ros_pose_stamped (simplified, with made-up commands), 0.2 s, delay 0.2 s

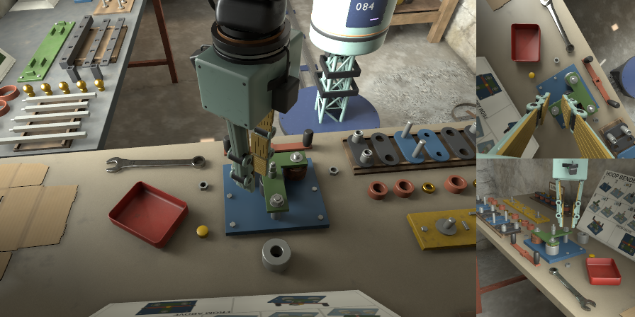R 835 -445 128, 0 0 -100, -78 63 0, 32. Camera 1179 -469 562, -65 0 -76, 6 100 -5
pose: {position: {x: 0.8352, y: -0.4446, z: 0.1281}, orientation: {x: 0.433, y: -0.901, z: 0.001, w: 0.001}}
gripper: {position: 0.0322}

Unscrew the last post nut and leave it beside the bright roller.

pose: {position: {x: 0.8590, y: -0.4077, z: 0.1280}, orientation: {x: 0.155, y: -0.988, z: 0.001, w: 0.002}}
